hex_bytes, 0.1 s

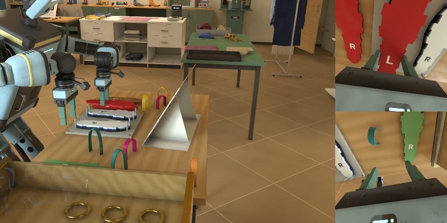R -361 474 1169, 0 100 1, -12 1 -99, 76. L -299 547 1574, -1 100 0, -12 0 -99, 58. Base. Camera 636, 1 35 93, 100 -2 0

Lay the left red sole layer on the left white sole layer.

8008008008008008004FD800800816800800800977800800800
